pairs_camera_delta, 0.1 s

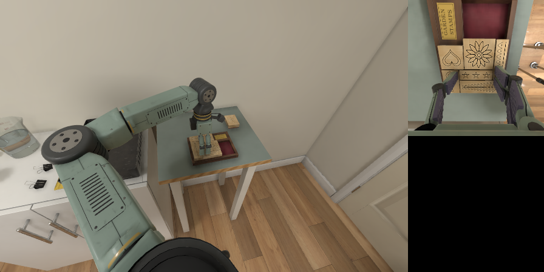R -6 34 686, 0 72 70, 23 68 -70, 75. Camera 551, 0 -72 -70

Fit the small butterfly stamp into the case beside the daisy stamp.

position x=+0 y=-4 z=-4
